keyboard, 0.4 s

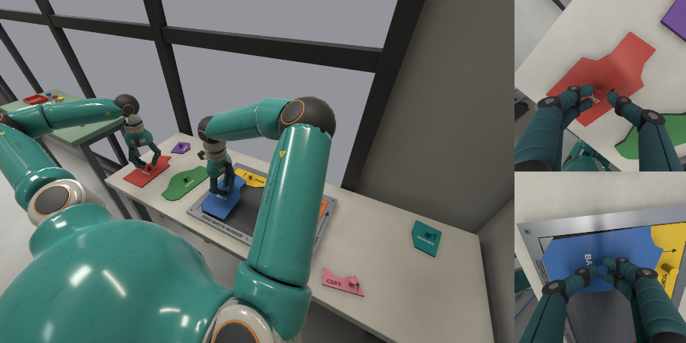R -120 549 540, 2 100 5, 55 -5 84, 4, tips 0 -11 145, 12 11 147, -12 8 146. L -432 555 696, -4 100 -1, 96 4 28, 19, tips 0 19 146, 12 -17 147, -12 -18 146. Base. Camera 597, -1 66 75, 100 2 0

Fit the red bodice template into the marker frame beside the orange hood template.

R> d1 f8 s2 e1 x2 thumb 0 -3 0 index 0 1 0 middle 0 2 0 L> a1 f13 s1 x13 thumb 0 -3 -1 index 0 1 -1 middle 0 2 -1
